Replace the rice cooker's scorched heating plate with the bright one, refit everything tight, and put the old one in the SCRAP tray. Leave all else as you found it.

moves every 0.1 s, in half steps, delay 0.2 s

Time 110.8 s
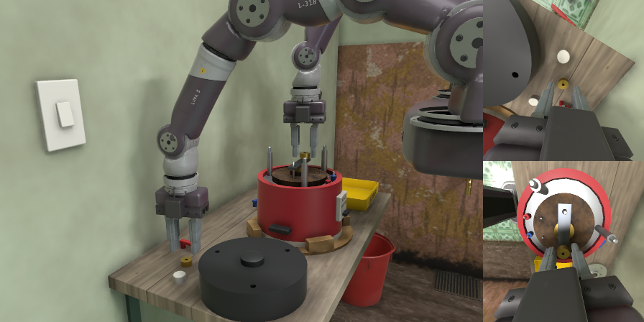C514 R535554470500600500412500547032e574439467 L468591423500600500403500525036e508478408

R503500501502608499500
R502500499502608499500
R502498499501608502500
R504498499501608502500
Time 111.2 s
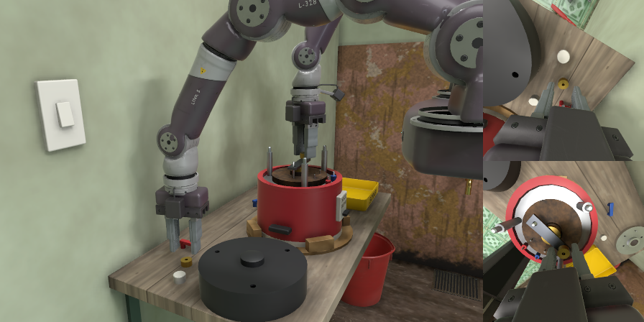C514 R535554470500600500470500596032e574439467 L468591423500600500403500525036e508478408

R504498501500608500500
R503498501500608500500
R503498501500606500500
R502498499500606500500
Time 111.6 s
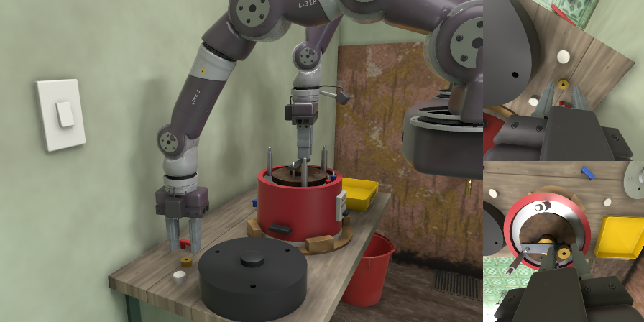C514 R535554470500600500547500588032e574439467 L468591423500600500403500525036e508478408

R502498499500608500500
R502500499500608500500
R503500501500608500500
R503498501502600499500
